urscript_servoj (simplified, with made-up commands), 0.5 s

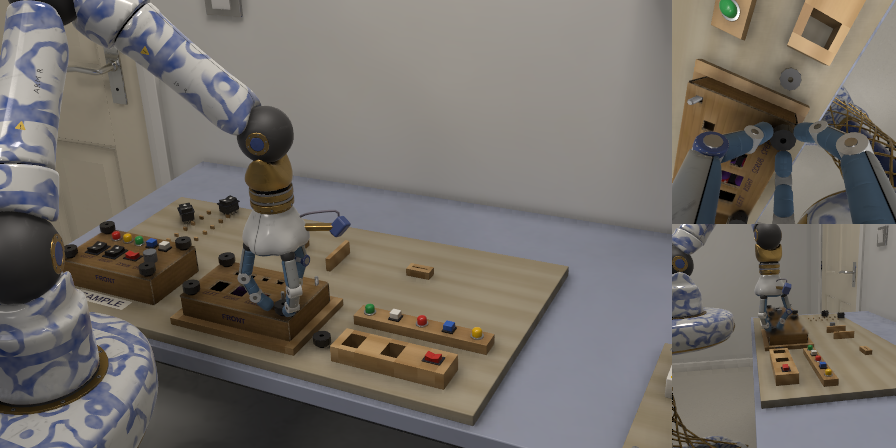R joints -29 36 -70 130 49 48 111, 356 -167 89, 0 0 -100, -100 10 0, 26, tips 0 -21 147, 17 10 147, -19 10 147. Torso joints 535. Base. Camera -592 -832 766, 77 46 -44, 48 -87 -7
servoj([-0.5064, 0.6307, -1.2278, 2.2658, 0.8466, 0.8407, 1.9420])
rq_move(209)
set_thumb([0.000, -0.021, 0.147])
set_index([0.017, 0.010, 0.147])
set_middle([-0.019, 0.010, 0.147])
set_torso([0.535])
set_base([0.000, 0.000, 0.0000])

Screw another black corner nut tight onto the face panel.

servoj([-0.3419, 0.4485, -0.9838, 2.2611, 0.5832, 0.7116, 1.0641])
rq_move(191)
set_thumb([0.000, -0.025, 0.147])
set_index([0.022, 0.013, 0.147])
set_middle([-0.023, 0.013, 0.147])
set_base([0.000, 0.000, 0.0001])
